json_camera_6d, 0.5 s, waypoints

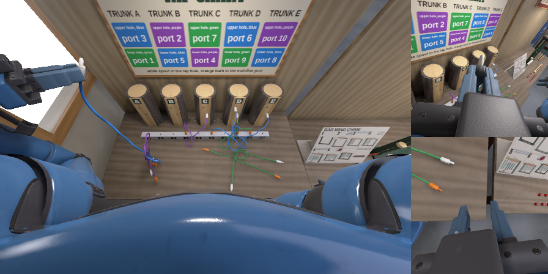R 549 203 623, 22 -5 97, 91 -34 -22, 36. L -295 -145 311, 73 -45 51, 68 58 -45, 14. Base. Head 0 62. Camera 1738, 0 -47 -88
{"right": {"position": [0.549, 0.203, 0.623], "rotation": [-0.345, -0.938, 0.033, 0.913, -0.343, -0.220], "gripper": 0.036}, "left": {"position": [-0.295, -0.145, 0.311], "rotation": [0.096, -0.675, -0.731, 0.680, 0.581, -0.447], "gripper": 0.014}, "base": [0.000, 0.000, 0.000], "head": [0.000, 1.081]}

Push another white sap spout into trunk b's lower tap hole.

{"right": {"position": [0.549, 0.204, 0.623], "rotation": [-0.345, -0.938, 0.033, 0.913, -0.343, -0.220], "gripper": 0.036}, "left": {"position": [-0.294, -0.153, 0.296], "rotation": [0.133, -0.657, -0.742, 0.690, 0.598, -0.406], "gripper": 0.000}, "base": [0.000, 0.000, 0.000], "head": [0.000, 1.081]}
